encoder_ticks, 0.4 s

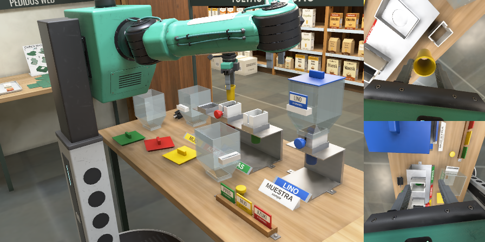R joints 105 69 -94 115 99 -96 -55, 501 -362 439, 0 0 -100, -98 -21 0, 60. L joints 67 20 -71 82 66 -96 -3, 647 63 244, 1 0 -100, 87 50 1, 48. Torso joints 743. Base. Camera -396 -1209 710, 48 80 -36, 84 -53 -8
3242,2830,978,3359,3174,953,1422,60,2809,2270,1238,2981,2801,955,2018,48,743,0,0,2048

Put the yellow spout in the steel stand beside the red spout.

3242,2830,978,3358,3174,953,1421,60,2802,2365,1228,3202,2842,918,1982,38,743,0,0,2048
